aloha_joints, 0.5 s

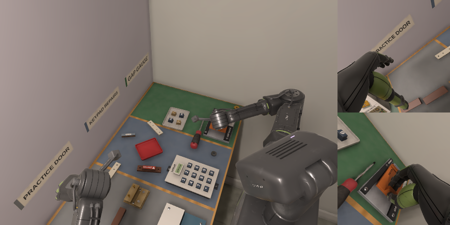R joints 100 95 -114 135 41 -107 110, 285 -491 922, -11 -17 -98, 28 -95 13, 9, tips 16 36 123, 23 62 124, 7 58 126, -10 43 56, -22 42 51. L joints 93 36 -68 103 64 -96 61, 527 129 1100, 0 0 -100, -100 0 0, 96, tips 15 12 123, 21 -106 124, 4 -106 125, -13 -107 122, -28 -104 102. Torso joints 404. Base. Camera 149 303 1803, 32 -62 -71, -89 -46 0
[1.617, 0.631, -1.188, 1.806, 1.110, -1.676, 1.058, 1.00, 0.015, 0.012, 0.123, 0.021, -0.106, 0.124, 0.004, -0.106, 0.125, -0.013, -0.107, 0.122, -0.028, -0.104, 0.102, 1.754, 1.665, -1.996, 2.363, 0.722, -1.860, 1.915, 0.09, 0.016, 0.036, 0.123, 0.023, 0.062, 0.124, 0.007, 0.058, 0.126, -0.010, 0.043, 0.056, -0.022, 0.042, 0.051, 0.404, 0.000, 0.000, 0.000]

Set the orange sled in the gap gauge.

[1.617, 0.631, -1.188, 1.806, 1.111, -1.676, 1.058, 1.00, 0.015, 0.012, 0.123, 0.021, -0.106, 0.124, 0.004, -0.106, 0.125, -0.013, -0.107, 0.122, -0.028, -0.104, 0.102, 1.735, 1.678, -2.008, 2.373, 0.687, -1.827, 1.929, 0.00, 0.013, 0.045, 0.120, 0.023, 0.060, 0.123, 0.006, 0.045, 0.120, -0.010, 0.044, 0.056, -0.021, 0.041, 0.051, 0.404, 0.000, 0.000, 0.000]
